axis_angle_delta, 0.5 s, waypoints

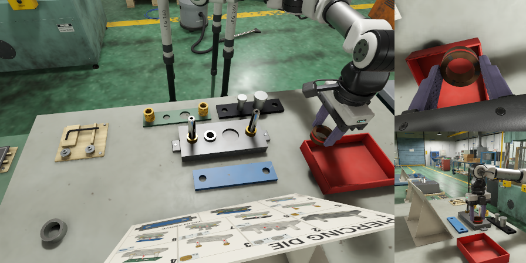R 865 196 127, -1 0 -100, -100 0 1, 49. Base. Camera 1161 -161 568, -61 9 -78, 15 99 -1

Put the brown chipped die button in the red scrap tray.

position: 2.5 5.3 -3.6; rotation: 0.80 -0.60 -0.06 0.5; gripper: 4.0
base: 0.0 0.0 0.0
